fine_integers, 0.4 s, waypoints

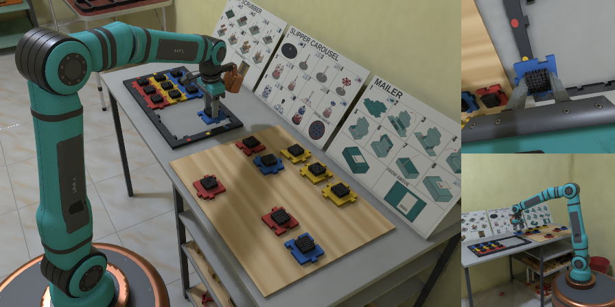R 672 144 88, 0 -1 -100, 17 99 -1, 41. Camera -84 -807 893, 51 58 -63, 76 -66 2
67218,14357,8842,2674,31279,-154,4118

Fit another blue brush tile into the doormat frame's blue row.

74032,28789,8055,2910,31270,-44,132
